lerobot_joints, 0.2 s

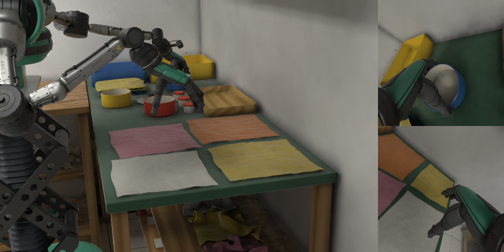R joints -1 46 16 124 45 -82 15, 442 -362 170, 0 0 -100, 100 0 0, 96, tips 15 -12 123, 21 106 124, 4 106 125, -13 107 122, -28 104 102. L joints 58 53 -59 59 42 -54 55, 610 513 49, 0 -1 -100, -75 -66 1, 96, tips 14 19 119, 21 -115 120, 4 -110 124, -13 -107 122, -28 -103 103. Torso joints 284. Base. Camera 227 -1599 533, 19 93 -31, 98 -21 -4
{"right_j1.pos": -0.6, "right_j2.pos": 46.5, "right_j3.pos": 15.6, "right_j4.pos": 123.8, "right_j5.pos": 44.7, "right_j6.pos": -82.1, "right_j7.pos": 14.6, "right_grip.pos": 100, "right_thumb_x.pos": 14.9, "right_thumb_y.pos": -12.0, "right_thumb_z.pos": 123.1, "right_index_x.pos": 21.1, "right_index_y.pos": 105.6, "right_index_z.pos": 124.2, "right_middle_x.pos": 3.9, "right_middle_y.pos": 106.3, "right_middle_z.pos": 125.3, "right_ring_x.pos": -12.6, "right_ring_y.pos": 106.7, "right_ring_z.pos": 121.6, "right_little_x.pos": -28.2, "right_little_y.pos": 104.4, "right_little_z.pos": 102.2, "left_j1.pos": 57.6, "left_j2.pos": 52.9, "left_j3.pos": -58.9, "left_j4.pos": 58.6, "left_j5.pos": 42.0, "left_j6.pos": -53.8, "left_j7.pos": 55.2, "left_grip.pos": 100, "left_thumb_x.pos": 14.5, "left_thumb_y.pos": 19.3, "left_thumb_z.pos": 118.8, "left_index_x.pos": 21.0, "left_index_y.pos": -115.4, "left_index_z.pos": 119.7, "left_middle_x.pos": 3.9, "left_middle_y.pos": -110.5, "left_middle_z.pos": 123.7, "left_ring_x.pos": -12.6, "left_ring_y.pos": -107.1, "left_ring_z.pos": 121.6, "left_little_x.pos": -28.4, "left_little_y.pos": -103.3, "left_little_z.pos": 102.8, "t1.pos": 283.6, "forward.pos": 0.0, "left.pos": 0.0, "turn_left.pos": 0.0}

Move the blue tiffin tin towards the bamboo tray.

{"right_j1.pos": -0.7, "right_j2.pos": 46.5, "right_j3.pos": 15.7, "right_j4.pos": 123.8, "right_j5.pos": 44.7, "right_j6.pos": -82.0, "right_j7.pos": 14.6, "right_grip.pos": 100, "right_thumb_x.pos": 14.9, "right_thumb_y.pos": -12.0, "right_thumb_z.pos": 123.1, "right_index_x.pos": 21.1, "right_index_y.pos": 105.6, "right_index_z.pos": 124.3, "right_middle_x.pos": 3.9, "right_middle_y.pos": 106.3, "right_middle_z.pos": 125.3, "right_ring_x.pos": -12.6, "right_ring_y.pos": 106.7, "right_ring_z.pos": 121.6, "right_little_x.pos": -28.2, "right_little_y.pos": 104.3, "right_little_z.pos": 102.2, "left_j1.pos": 57.5, "left_j2.pos": 52.8, "left_j3.pos": -58.9, "left_j4.pos": 58.5, "left_j5.pos": 41.8, "left_j6.pos": -53.7, "left_j7.pos": 55.3, "left_grip.pos": 100, "left_thumb_x.pos": 11.5, "left_thumb_y.pos": 12.1, "left_thumb_z.pos": 120.8, "left_index_x.pos": 19.1, "left_index_y.pos": -105.3, "left_index_z.pos": 123.8, "left_middle_x.pos": 4.9, "left_middle_y.pos": -103.6, "left_middle_z.pos": 125.0, "left_ring_x.pos": -10.6, "left_ring_y.pos": -99.4, "left_ring_z.pos": 123.5, "left_little_x.pos": -28.4, "left_little_y.pos": -103.3, "left_little_z.pos": 102.7, "t1.pos": 283.7, "forward.pos": 0.1, "left.pos": 0.0, "turn_left.pos": 0.0}
